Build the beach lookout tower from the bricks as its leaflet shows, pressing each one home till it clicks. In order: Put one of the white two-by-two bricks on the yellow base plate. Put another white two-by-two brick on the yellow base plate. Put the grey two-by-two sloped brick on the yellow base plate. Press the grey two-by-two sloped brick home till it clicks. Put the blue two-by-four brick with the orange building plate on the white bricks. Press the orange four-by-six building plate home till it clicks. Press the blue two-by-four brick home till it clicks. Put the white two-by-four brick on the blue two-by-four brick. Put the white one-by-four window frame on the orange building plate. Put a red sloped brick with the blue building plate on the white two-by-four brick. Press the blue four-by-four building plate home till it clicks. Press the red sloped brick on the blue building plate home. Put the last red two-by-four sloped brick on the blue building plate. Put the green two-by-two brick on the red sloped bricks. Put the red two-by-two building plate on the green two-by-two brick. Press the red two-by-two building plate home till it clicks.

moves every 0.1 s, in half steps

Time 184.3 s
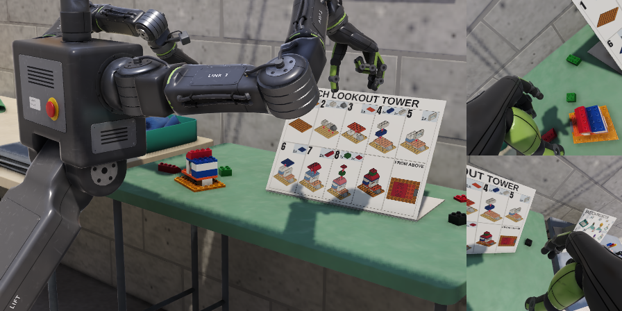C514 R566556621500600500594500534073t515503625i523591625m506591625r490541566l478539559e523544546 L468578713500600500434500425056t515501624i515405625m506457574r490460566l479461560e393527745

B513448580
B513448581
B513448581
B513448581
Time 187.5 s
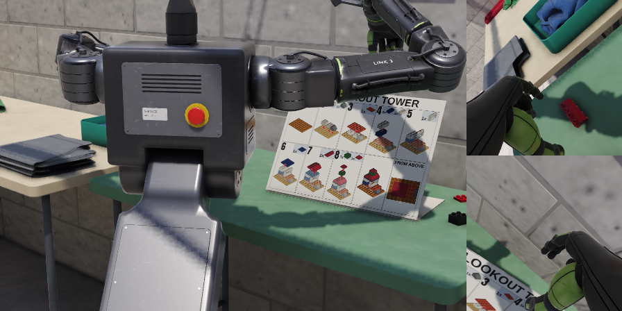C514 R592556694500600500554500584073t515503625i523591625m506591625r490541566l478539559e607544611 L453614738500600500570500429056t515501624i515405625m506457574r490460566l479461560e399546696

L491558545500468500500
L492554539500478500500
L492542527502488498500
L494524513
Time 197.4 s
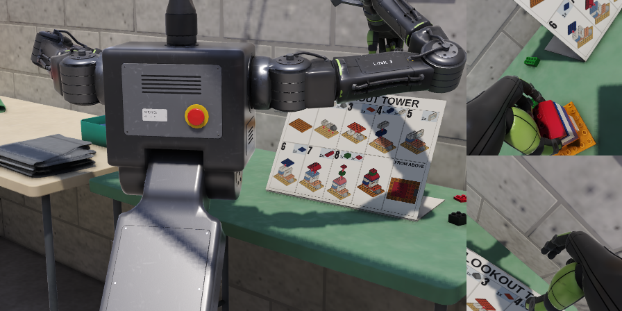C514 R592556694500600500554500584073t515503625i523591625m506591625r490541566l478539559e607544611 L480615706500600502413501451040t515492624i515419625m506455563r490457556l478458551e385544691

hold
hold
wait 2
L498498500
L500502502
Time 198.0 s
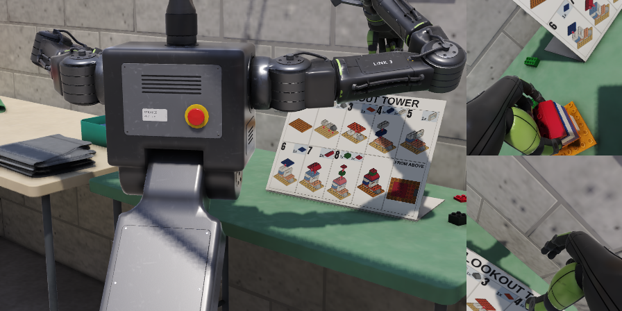C514 R592556694500600500554500584073t515503625i523591625m506591625r490541566l478539559e607544611 L480615706500600502413501451040t515492624i515419625m506455563r490457556l478458551e385544691

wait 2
L498498500
hold
Lt501481498i502518497l500500501
L496502497t502468495i503530493m500500501r500500501
L496506497t503461492i504536490
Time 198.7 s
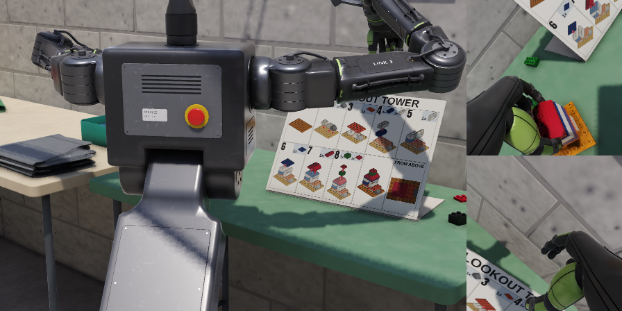C514 R592556694500600500554500584073t515503625i523591625m506591625r490541566l478539559e607544611 L480615706500600502413501451039t515492624i515419625m506455563r490457556l478458551e385545691

L496508497t503460491i504538489
L494512497500500502500m500500499r500500499
L494516499
L494518499
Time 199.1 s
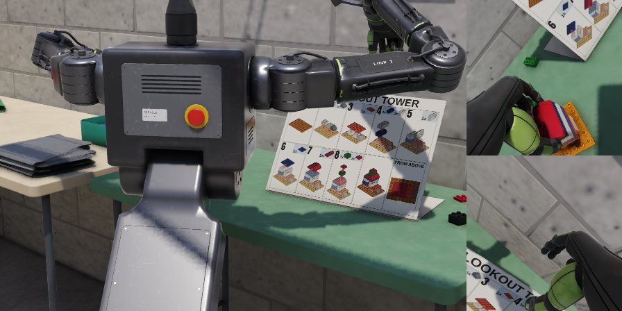C514 R592556694500600500554500584073t515503625i523591625m506591625r490541566l478539559e607544611 L481615706500600502412501452039t514491624i513420625m506455563r490457556l478458551e386545691

L492522499
L492526499
L490528498
L490532498497498504500
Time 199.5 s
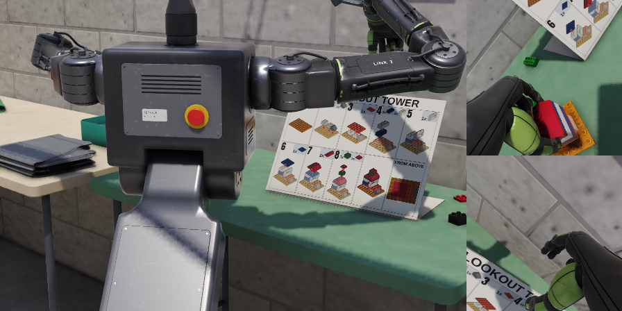C514 R592556693500600500554500584073t515503625i523591625m506591625r490541566l478539559e607544611 L480616706500600503412501452039t514491624i513419625m506455563r490457556l478458551e385546691

L490532498
L490534498
L498500502500500500500
hold
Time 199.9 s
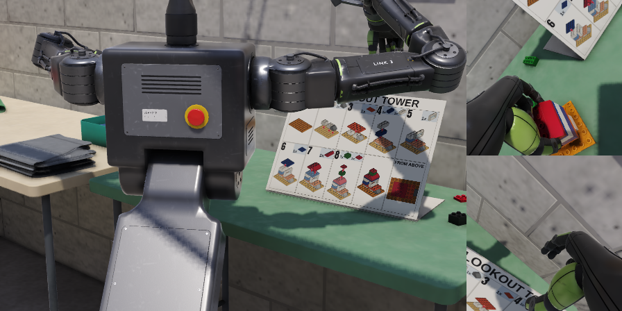C514 R592556694500600500554500584073t515503625i523591625m506591625r490541566l478539559e607544611 L481616706499600503412501452039t515491624i513420625m506455563r490457556l478458551e386545691

hold
hold
hold
hold
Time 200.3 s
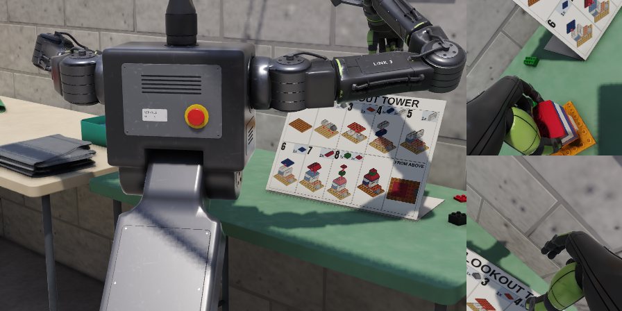C514 R592556694500600500554500584073t515503625i523591625m506591625r490541566l478539559e607544611 L481616706499600503412501452039t515491624i513420625m506455563r490457556l478458551e386546691

L498498498
hold
hold
Lt501460491l501500499
Lt501470495i505529494
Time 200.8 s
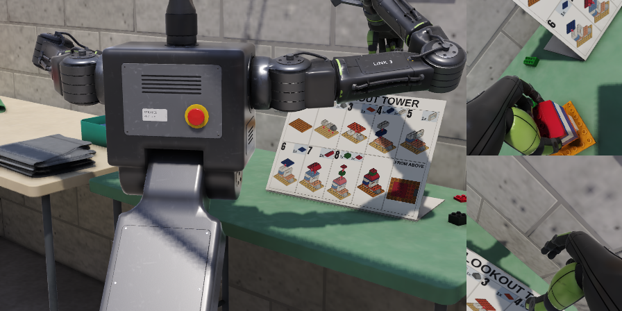C514 R592556694500600500554500584073t515503625i523591625m506591625r490541566l478539559e607544611 L481616706499600503413501452039t515491624i513420625m506455563r490457556l478458551e386546692

Lt500490499i502510499l500500501
Lt500501500i500499500l499500501
Lt500503500i499497500
Lt500504500i499496500
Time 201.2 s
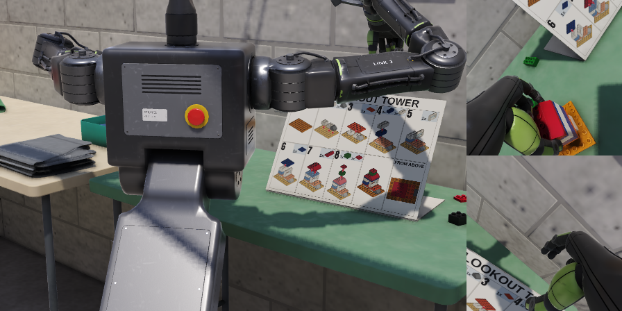C514 R592556694500600500554500584073t515503625i523591625m506591625r490541566l478539559e607544611 L481616706499600503413501452044t515495624i513417625m506455563r490457556l477458552e386546691

Lt500507500i500491500m500501505r500502504l501502502
Lt500504500i501493500m500502507r500501504l501501503
L498498500t500501500i502496500m500501508r500500505l501502505
L498496500t500498500m500500506r500501505l501500503
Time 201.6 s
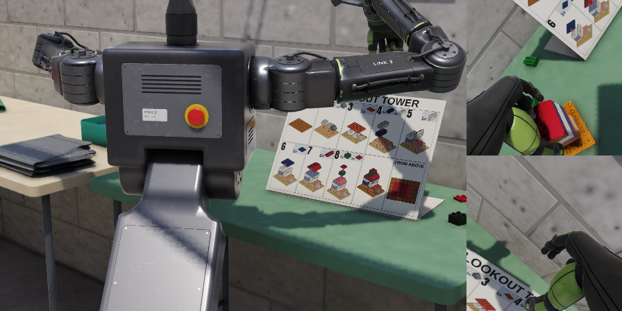C514 R592556694500600500554500584073t515503625i523591625m506591625r490541566l478539559e607544611 L481616706499600503413501452051t515499624i514409625m506457571r490458561l478460556e386546691

L498482500m500499504r500500503l500500503
L496468497r500500502l500500502
L496458497m500500501r500500502
L498456498l501500501
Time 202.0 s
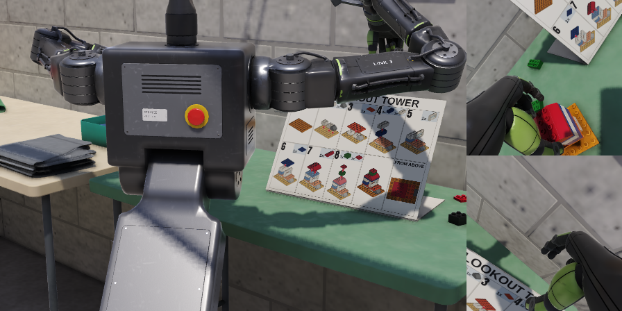C514 R592556694500600500554500584073t515503625i523591625m506591625r490541566l478539559e607544611 L480609706499600503413501451050t515498624i515409625m506457574r490459565l478460558e385542691

L498472498m500500501l501500501
Lr500501501
Ll500501501
hold
L498498498
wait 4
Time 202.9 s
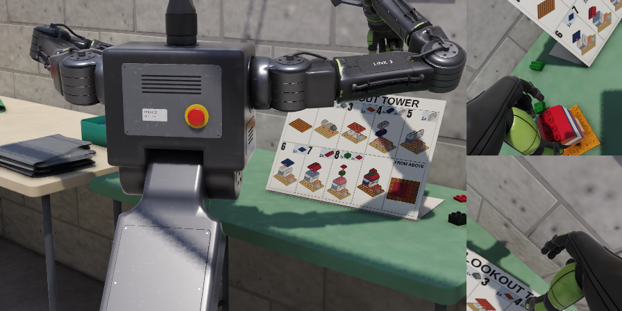C514 R592556694500600500554500584073t515503625i523591625m506591625r490541566l478539559e607544611 L481607706499600503413501452050t515498624i515409625m506456574r490460566l478461560e385541690

L496498499
Lt500503501i502496501m499499512
Lt500508500i505491500m498488532
L498498498t500512499i506488499m499459546
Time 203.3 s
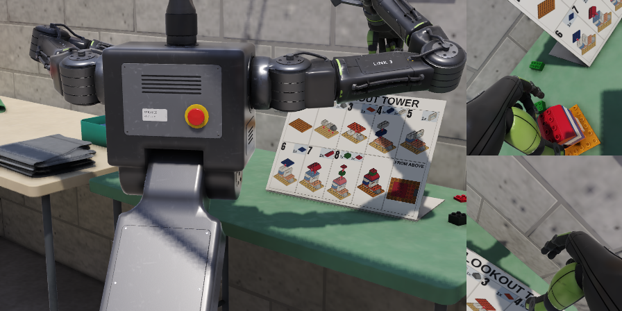C514 R592556694500600500554500584073t515503625i523591625m506591625r490541566l478539559e607544611 L480607706499600503413501452062t515503625i518402625m505451600r490460566l478461560e384541690

Lt500511498i506491499m501446535
Li504494499m502457516
Lm501474502
hold
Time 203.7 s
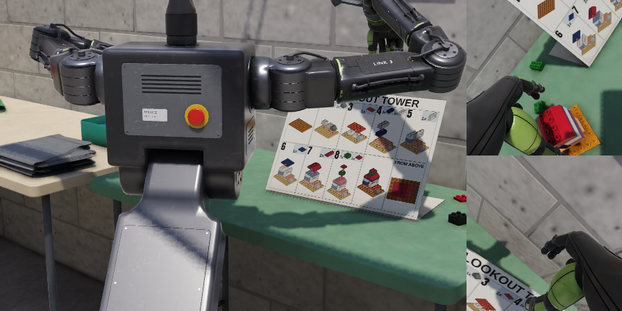C514 R592556694500600500554500584073t515503625i523591625m506591625r490541566l478539559e607544611 L480607706499600503413501452096t515512623i523394624m506396626r490460566l478461560e384541690

hold
hold
L504484511t500485502i500509502m500509500
L512474526500502500500t500482502i500512501m500512500
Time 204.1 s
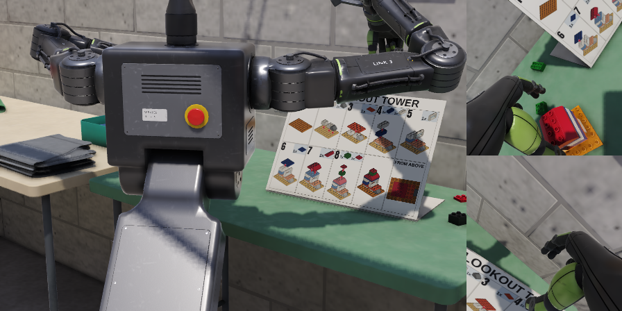C514 R592556694500600500554500584073t515503625i523591625m506591625r490541566l478539559e607544611 L481605708499600503412501452089t515504624i523400626m506399626r490460566l478461560e385540690

L524474551498506500500t500485501i500513501m500511500
L533484572498510500500t500489500i500510500m500511500e540490517
L539498585498514498500t500490500i500510500m500512500e553508523
L539516585500516498500t500494500i500509500m500512500e557528525
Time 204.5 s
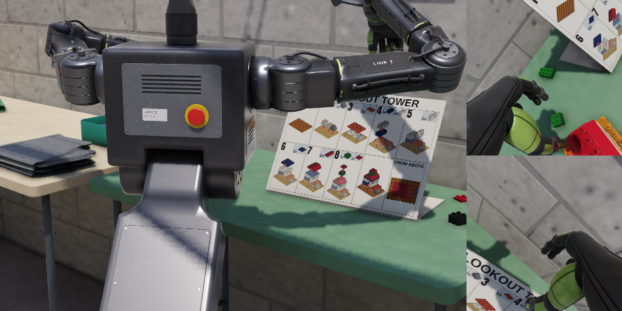C514 R593556694500600500554500584073t515503625i523591625m506591625r490541566l478539559e607544611 L489604724500600501409500459059t515488625i523415626m506415626r490460566l478461560e393539694

L531546570500516500500t500496500i500508500m500505500e553546523
L523570555500516500500i500504500m500504500e546556518
L513582533498514498500i500500499
L507582517500510498500t501486498i500506499m500509498r500500498l501499498
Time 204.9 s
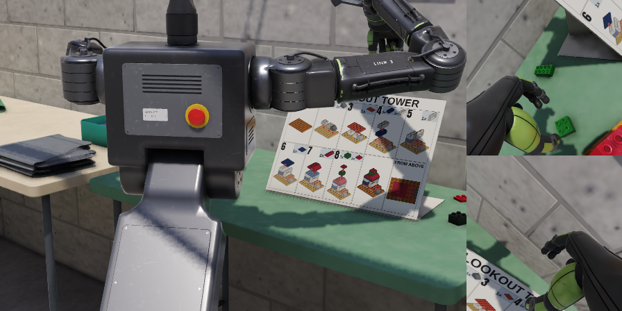C514 R592556694500600500554500584073t515503625i523591625m506591625r490541566l478539559e607544611 L494619734500600499405500469050t515485625i523420625m506421626r490460566l478461560e403550698

L501570506t500495499i500504499m500503499r499500500l501500500
L500546502502502500500t500503500i501500500m500499500r500500501
L498522500l500500501
hold
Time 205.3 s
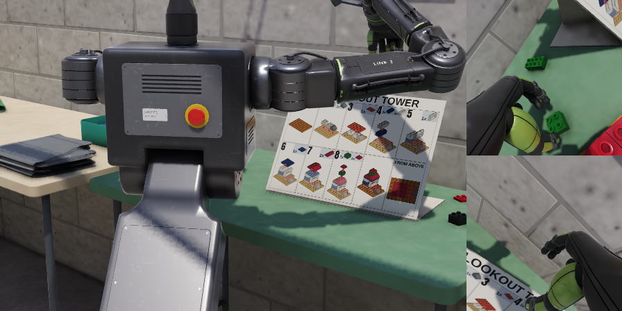C514 R592556694500600500554500584073t515503625i523591625m506591625r490541566l478539559e607544611 L495628735500600500404500471048t515484624i524422625m506422625r490460566l479461560e406558698

Li500499500
hold
L496498499t500499500
L494510499500502500500t500493500i499503500m500502500r500500499l500500499
L490522498t500497500i500503500r499500500l500501500
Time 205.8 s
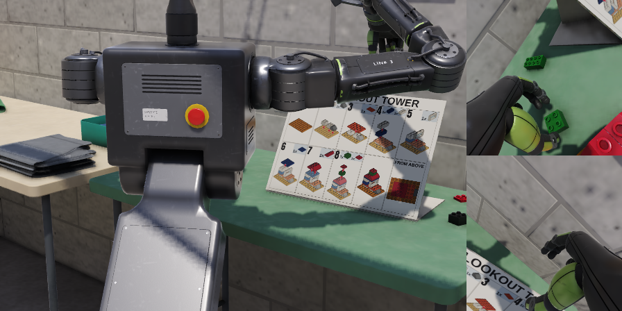C514 R592556694500600500554500584073t515503625i523591625m506591625r490541566l478539559e607544611 L494630735500600500404500472044t515482624i524422625m506423625r490460566l479461559e406559698

L492528499t500493499i500503500m500503500r500500499l500500499
L496526499t500501500i500501500m500501500r500500501l500500501
L498514498
hold
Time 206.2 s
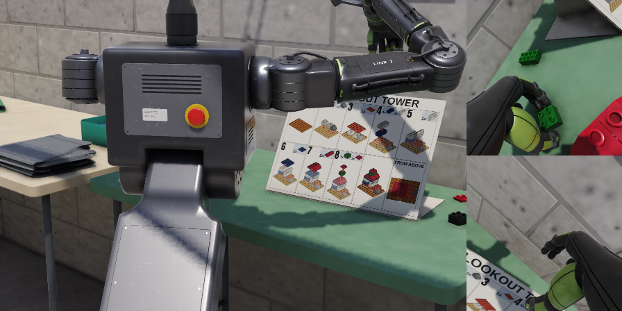C514 R592556694500600500554500584073t515503625i523591625m506591625r490541566l478539559e607544611 L494634735500600500404500472043t515482624i524424625m506424625r490460567l478461560e406562698

L498498498
Lt500495500i500504500m500504500
Lt500495500
Lt500495500i500504500m500504500r500500499
Lt500496500i500504500m500504500
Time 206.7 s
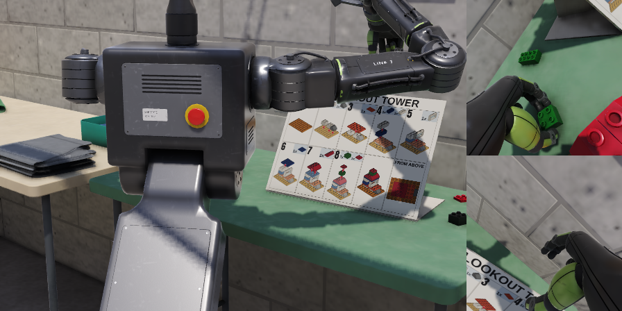C514 R592556694500600500554500584073t515503625i523591625m506591625r490541566l478539559e607544611 L494634735500600500404500472034t515477624i524428625m506428625r490460566l478461560e406562698

Lt500496500i500504500m500504500
Lt500496500i500504500m500504500
Lt500501500i500502500m501500500
Lt500493498m500502499l501500499
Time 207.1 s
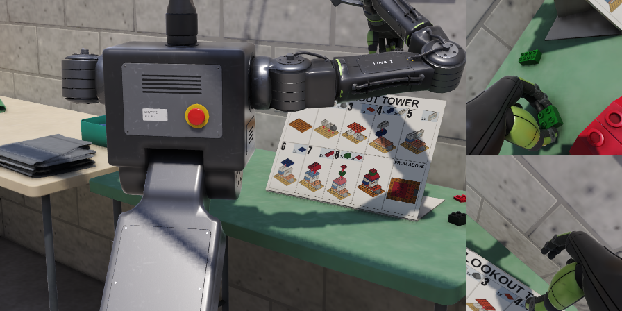C514 R592556694500600500554500584073t515503625i523591625m506591625r490541566l478539559e607544611 L494634735500600500404500472030t515476625i524431625m506431625r490460566l478461560e406562698

Lt501485496i499505499m500505498r500500497l501500497
Lt502480495i499508498m500508497
Lt501483495r500500497l501500497
Lt501483495i499510497m500510497r500500497l501500497
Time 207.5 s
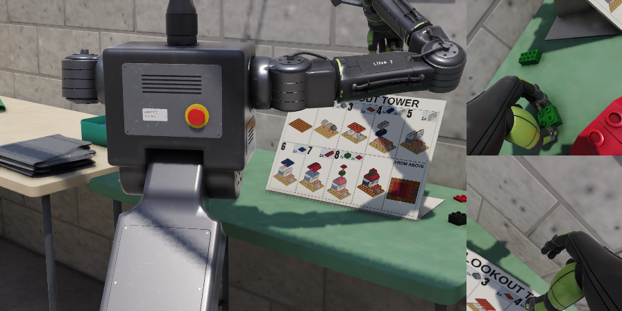C514 R592556694500600500554500584073t515503625i523591625m506591625r490541566l478539559e607544611 L494634735500600500404500472027t515473624i524431625m507431625r490460562l479461556e406562698

Lr500500497
Li499509498r500500497l500500498
Lt502482495m499509497r500499497l500500498
L498494498
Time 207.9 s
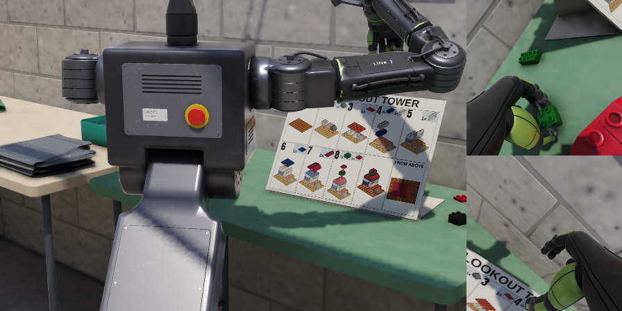C514 R592556694500600500554500584073t515503625i523591625m506591625r490541566l478539559e607544611 L494634735500600500404500472027t515473624i524432625m506432625r490460559l479461554e406562698

L498482498r500499498l500499498e502488502
L498462498e494474501
L495438495500496500500e491462503
L491416490498492500500r499499499l500499499e482446499
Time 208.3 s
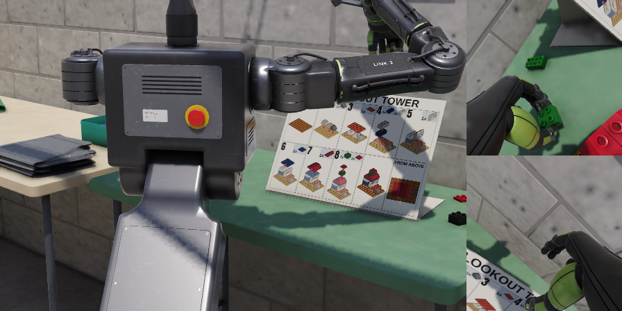C514 R592556694500600500554500584073t515503625i523591625m506591625r490541566l478539559e607545611 L493625735500600500405500470027t515473624i524432625m506432625r490459557l479460552e404557698

L485406481498486498500
L479408466500482498500
L466426446500480500500r500498499l500499499
L455444430498480500500
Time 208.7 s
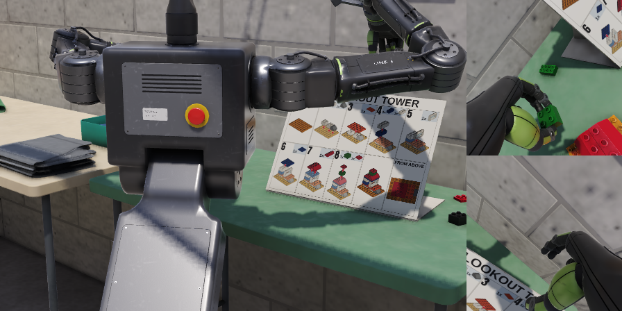C514 R592556694500600500554500584073t515503625i523591625m506591625r490541566l478539559e607544611 L488607726501600500410501457027t515473624i524432625m506432625r490457556l478458551e396543695

L448470423498482500500e444466473
L450490423498484500500e450480474
L460504437498490500500e461496479
L473512457e472502485
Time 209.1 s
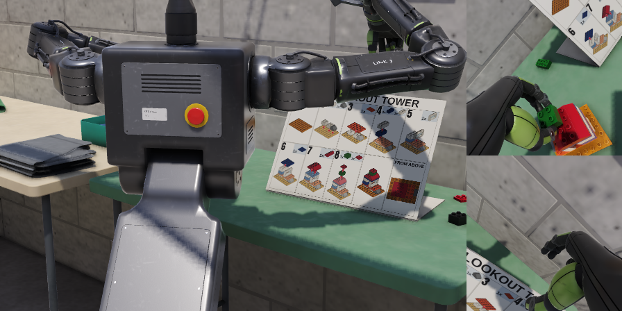C514 R592556694500600500554500584073t515503625i523591625m506591625r490541566l478539559e607544611 L478606711501600499414501449027t515473624i524432625m506432625r490457556l478458551e384538689

L485510477e491506494
Le500504500
L498498498500498500500
hold
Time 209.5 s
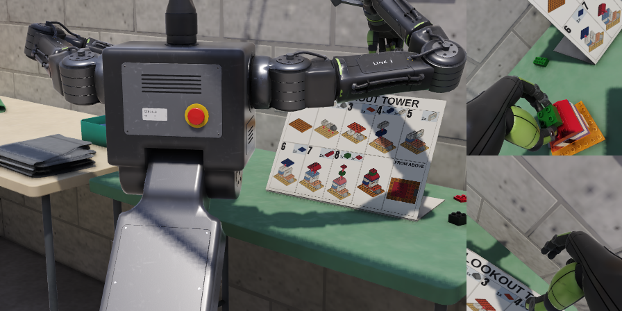C514 R592556694500600500554500584073t515503625i523591625m506591625r490541566l478539559e607544611 L477607710501600499414500448027t515473624i524432625m506432625r490457556l478458551e382539689

L498498498
L498498498
L499506496500504500500
L501512494
L501510494502502500500
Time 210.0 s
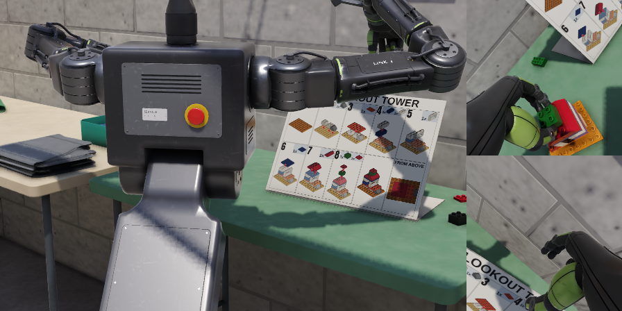C514 R592556694500600500554500584073t515503625i523591625m506591625r490541566l478539559e607544611 L478608709501600499414500450027t515473624i524432625m506432625r490457556l478458551e382540689

hold
L496498497
hold
L498498500
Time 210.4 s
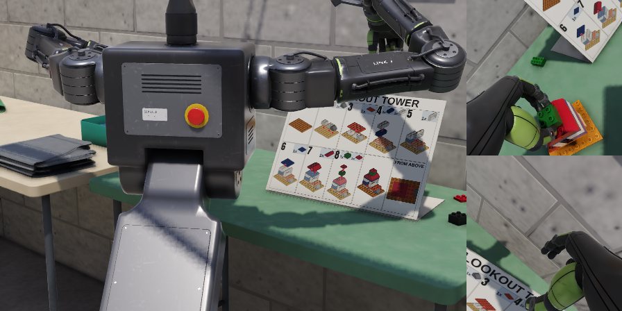C514 R592556694500600500554500584073t515503625i523591625m506591625r490541566l478539559e607544611 L478609709501600500413500450027t515473624i524432625m506432625r490457556l478458551e382540689

L498500502
L498502502
L498502500
L500500498
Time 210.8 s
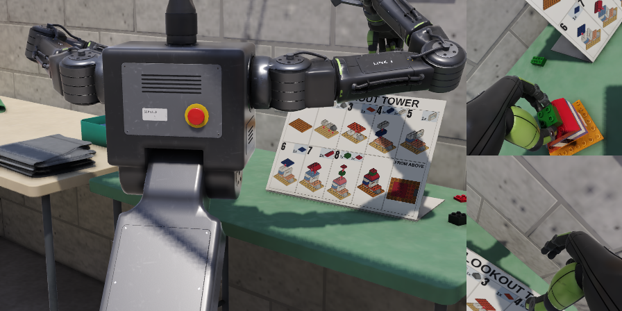C514 R592556694500600500554500584073t515503625i523591625m506591625r490541566l478539559e607544611 L478609709501600500413500450027t515473624i524432625m506432625r490457556l478458551e382541689

L500500500
L500500502
L498500502
L496500501
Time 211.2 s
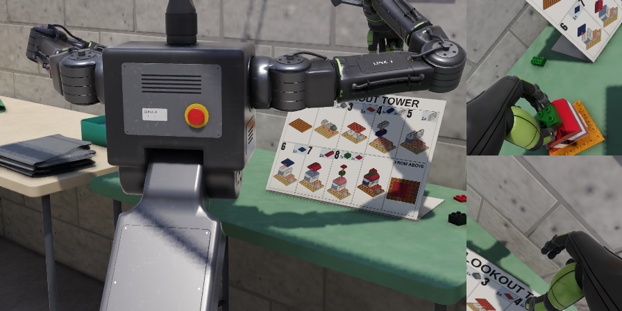C514 R592556694500600500554500584073t515503625i523591625m506591625r490541566l478539559e607544611 L478610710501600500413500450027t516473624i524432625m506432625r490457556l478458551e383541689

L494500499
L495502495
hold
L498504498
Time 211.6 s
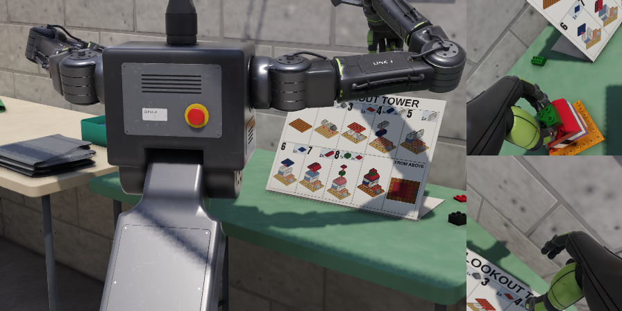C514 R592556694500600500554500584073t515503625i523591625m506591625r490541566l478539559e607544611 L478610710501600500413501450027t516473624i524432625m506432625r490457556l478458551e382541689

L500504498
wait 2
Lt502478494i499511497m499510497l500500501
L498504498t504466486i498518494m499517493r500500501
L496506497t505461483i497520493m499519492
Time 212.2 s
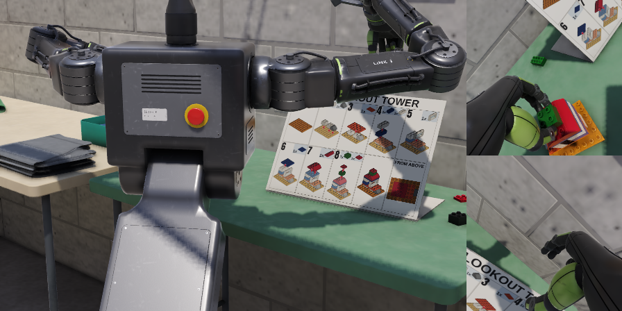C514 R592556694500600500554500584073t515503625i523591625m506591625r490541566l478539559e607544611 L478610710501600500413501450026t515473624i524432625m506432625r490457556l478458551e383541689

L496508497t505460482i497520493m500519492
L494512497498500500500r500500499
L494516497i498521493l501500499
L494518497
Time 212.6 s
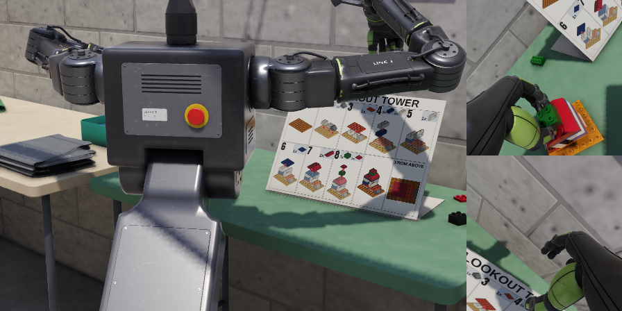C514 R592556694500600500554500584073t515503625i523591625m506591625r490541566l478539559e607544611 L478611710501600500413501450025t515473624i523433625m507432625r490457556l478458551e382542689

L495518495
L493522495
L493526495
L493530495
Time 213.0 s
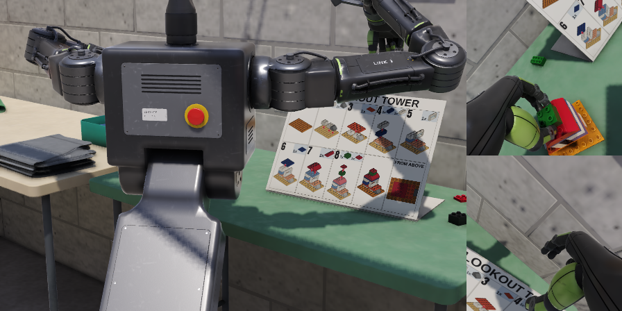C514 R592556693500600500554500584073t515503625i523591625m506591625r490541566l478539559e607544611 L478611710502600500413502450025t515472624i524432625m507432625r490457556l478458551e382542689

L493534495
L493538495
L492542497
L492546497
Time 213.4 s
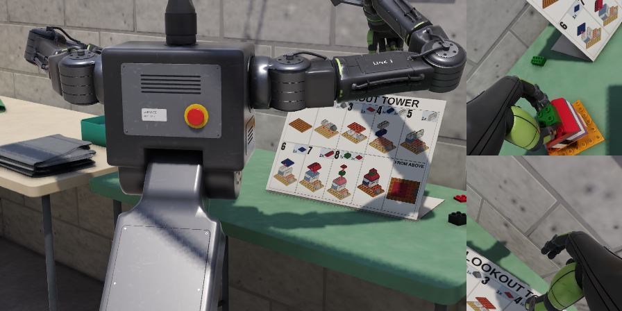C514 R592556693500600501554499584073t515503625i523591625m506591625r490541566l478539559e607544611 L478611710502600501414502450025t515472624i524432625m507432625r490457556l478458551e382542689

L499500504500500500500
hold
hold
hold
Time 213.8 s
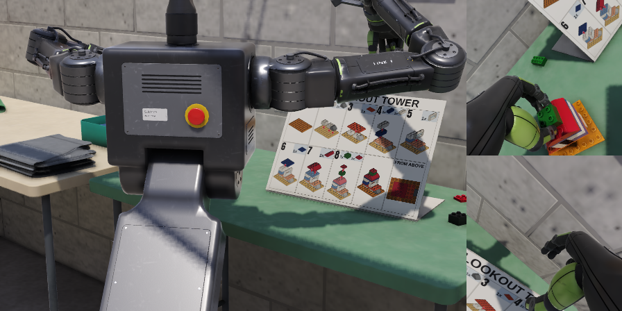C514 R593556694500600500554500584073t515503625i523591625m506591625r490541566l478539559e607544611 L478611710502600500414502450025t516472624i524432625m507432625r490457556l478458551e382542689

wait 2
L496502497
hold
Rt500497500i499503501m500490498
Rt500492500i496509500m499469486
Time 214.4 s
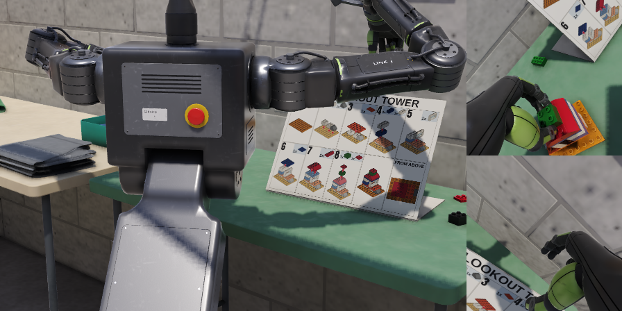C514 R592556694500600500554500584073t515502625i523592626m506588625r490541566l478539559e607544611 L478611710502600501414502450025t516472624i524432625m507432625r490457556l478458551e382543689

Rt500488499i493512499m499460467
Rt501489498i494510498m500468457
Rm501485468
hold
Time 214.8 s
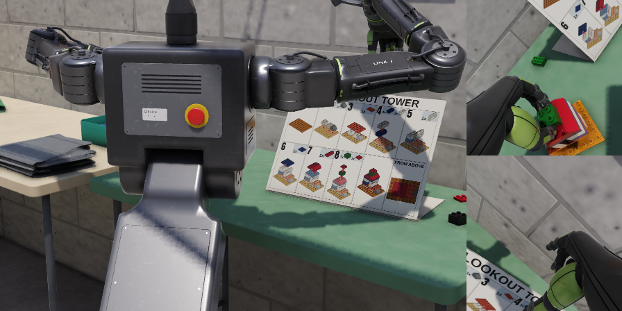C514 R592556694500600500554500584071t515489623i516606624m506545580r490541566l478539559e607544611 L478611710502600501414502450025t516472624i524432625m507432625r490457556l478458551e382543689

Rt500499500m501499494
Rm500500497
hold
L498498498
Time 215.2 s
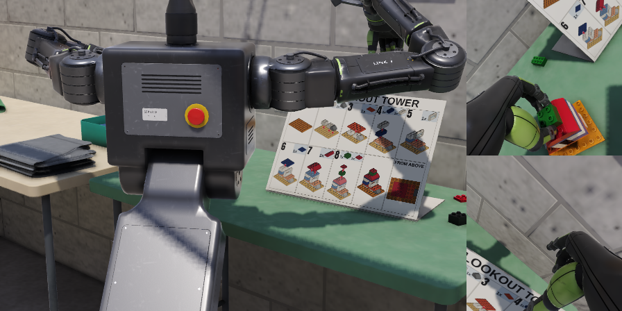C514 R592556694500600500554500584072t515488623i516606624m506544574r490541566l478539559e607544611 L478611710502600501414502450025t516472624i524432625m507432625r490457556l478458551e382543689

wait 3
Lt503471489i498514496m499514495
Lt501491498i499504499m500504499
Lt500501500i500499500m500499500
Lt500503500i500497500m500497500
Lt500506500i500495500m500495500r500500501
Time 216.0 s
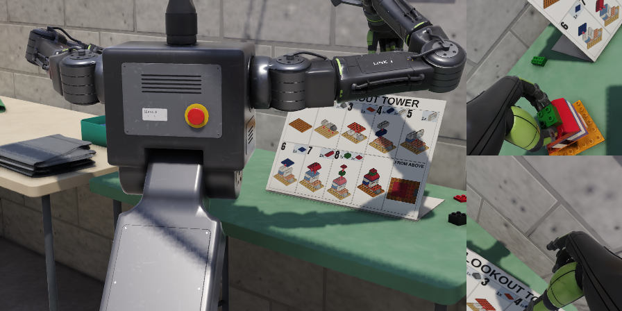C514 R592556694500600500554500584072t515488623i516606624m506544574r490541566l478539559e607544611 L478611710502600501414502450031t515475624i524429625m507429625r490457556l478458551e382542689

Lt500508500i500492500m500492500r500501502l500501501
Lt500508500i500497500m500497500r500502506l500502505
Lt500504500r500501504l500501504
R502496498t500506502i499494502 L498496500t499500500r500503504l501501506
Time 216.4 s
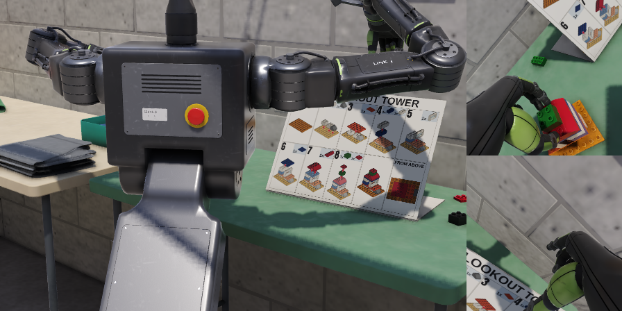C514 R592556694500600500554500584071t515488623i516606624m506544574r490541566l478539559e607544611 L478611710502600500414502450043t515483624i524425625m507425625r490459561l478460555e382543689

R522494502t500511501i499488501 L496484499t500498500r500502504
R546490505500496500500t500511501i500488501 L490468498l501501504
R572490508500490500500t500510499i500489496 L469452503500496500500l500500502
R592492509500482500500t500509494i500488488 L446442509500490500500r500499501l500500501
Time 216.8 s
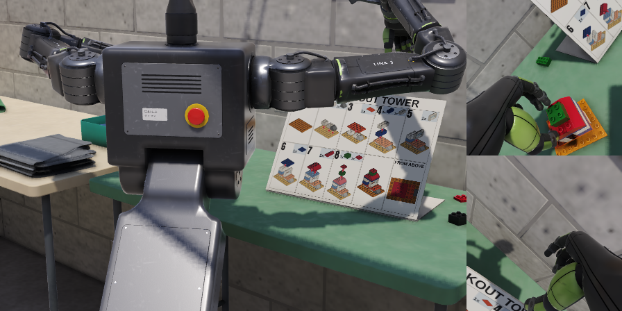C514 R605555696500600500550500587048t515503624i515588623m506544574r490541566l478539559e607545610 L474603711502600501415502448041t515481624i524425625m507425625r490461565l479461559e379540687

R599500504502472498500t500511487i501489484 L427440514500482500500r500499501
R595508499502466498500t500510485i500497492 L416444517498476500500r500499501
R590520493500462498500t500504491i500499495 L419452515498470500500e446482449
R581534485500462498500t499502499i500497498 L427458514500466500500
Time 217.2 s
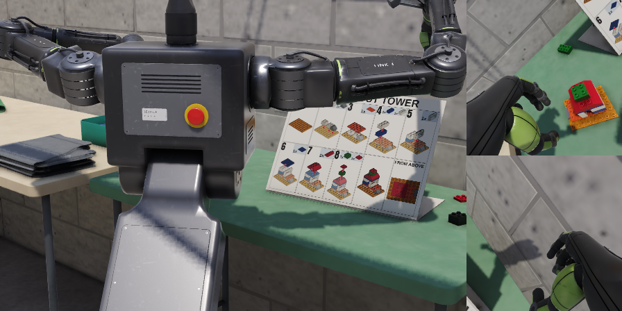C514 R625559695499600500526500597033t516514610i515580610m506544574r490541566l478539559e607546607 L457592715502600500426502432041t515481624i524425625m507425625r490460566l479461560e366536676

R573550475500462498500t500506501i501492496m500500498r500500498l500500498 L431462513500464502500
R564560470502462498500t500501498i500500499m501500500r500500501l501500500 L435462514498464502500
R552568470502464498500m500500501 L435464512498464500500
R545574471500464498500m500500501l500500501 L433464513500464500500
